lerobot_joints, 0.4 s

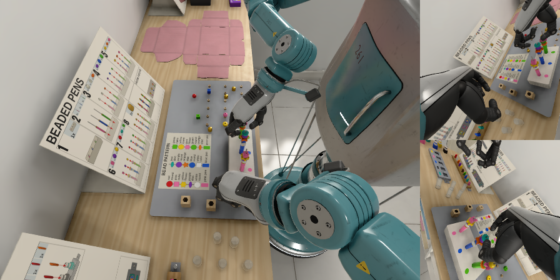R joints 68 17 -88 122 30 -87 71, 364 40 161, 0 0 -100, 87 50 0, 15, tips 17 26 107, 17 68 108, 6 43 74. L joints 84 79 -90 135 60 -52 34, 393 250 212, 0 0 -100, -86 51 0, 13, tips 17 -27 106, 17 -66 107, 6 -44 74. Torso joints 359. Base. Camera 438 398 660, 2 -55 -84, -100 -3 -1
{"right_j1.pos": 68.4, "right_j2.pos": 16.7, "right_j3.pos": -87.8, "right_j4.pos": 122.1, "right_j5.pos": 30.1, "right_j6.pos": -87.2, "right_j7.pos": 71.5, "right_grip.pos": 15, "right_thumb_x.pos": 17.2, "right_thumb_y.pos": 26.2, "right_thumb_z.pos": 106.6, "right_index_x.pos": 17.0, "right_index_y.pos": 68.4, "right_index_z.pos": 107.7, "right_middle_x.pos": 6.4, "right_middle_y.pos": 43.1, "right_middle_z.pos": 73.6, "left_j1.pos": 84.2, "left_j2.pos": 79.1, "left_j3.pos": -90.5, "left_j4.pos": 135.4, "left_j5.pos": 60.4, "left_j6.pos": -51.5, "left_j7.pos": 34.5, "left_grip.pos": 13, "left_thumb_x.pos": 17.1, "left_thumb_y.pos": -27.4, "left_thumb_z.pos": 105.8, "left_index_x.pos": 17.4, "left_index_y.pos": -66.3, "left_index_z.pos": 107.4, "left_middle_x.pos": 6.3, "left_middle_y.pos": -43.6, "left_middle_z.pos": 74.0, "t1.pos": 358.8, "forward.pos": 0.0, "left.pos": 0.0, "turn_left.pos": 0.0}

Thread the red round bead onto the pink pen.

{"right_j1.pos": 72.1, "right_j2.pos": 26.6, "right_j3.pos": -82.7, "right_j4.pos": 125.2, "right_j5.pos": 37.6, "right_j6.pos": -83.5, "right_j7.pos": 65.4, "right_grip.pos": 14, "right_thumb_x.pos": 17.2, "right_thumb_y.pos": 27.2, "right_thumb_z.pos": 106.6, "right_index_x.pos": 17.0, "right_index_y.pos": 67.4, "right_index_z.pos": 107.7, "right_middle_x.pos": 6.5, "right_middle_y.pos": 43.1, "right_middle_z.pos": 74.3, "left_j1.pos": 84.2, "left_j2.pos": 79.1, "left_j3.pos": -90.5, "left_j4.pos": 135.4, "left_j5.pos": 60.3, "left_j6.pos": -51.6, "left_j7.pos": 34.6, "left_grip.pos": 14, "left_thumb_x.pos": 16.8, "left_thumb_y.pos": -27.5, "left_thumb_z.pos": 105.7, "left_index_x.pos": 17.4, "left_index_y.pos": -66.2, "left_index_z.pos": 107.3, "left_middle_x.pos": 6.3, "left_middle_y.pos": -43.8, "left_middle_z.pos": 73.5, "t1.pos": 359.1, "forward.pos": 0.0, "left.pos": 0.0, "turn_left.pos": 0.0}
